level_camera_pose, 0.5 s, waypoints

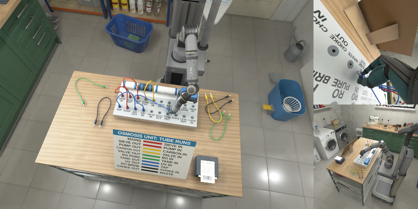R 113 1124 523, -36 91 21, -52 -1 -85, 4, tips 14 26 105, 13 47 106, 6 38 53. Base. Camera 1191, 2 89 45, 100 -2 0
R528781381464591521448499415004t500500500i500500500m500500500 B500500500

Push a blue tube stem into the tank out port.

R537783375467591524441499419000t502513496i502488495
